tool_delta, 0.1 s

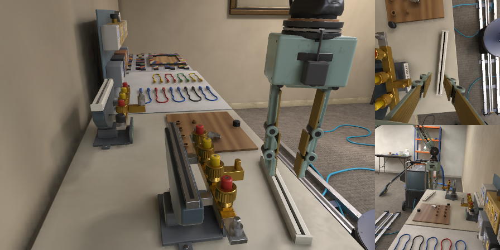R 198 273 458, -1 100 -1, 100 1 -9, 43. Base. Camera 379, 0 39 92, 100 -1 0

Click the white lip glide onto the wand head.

R514513522498502495500 B500500500
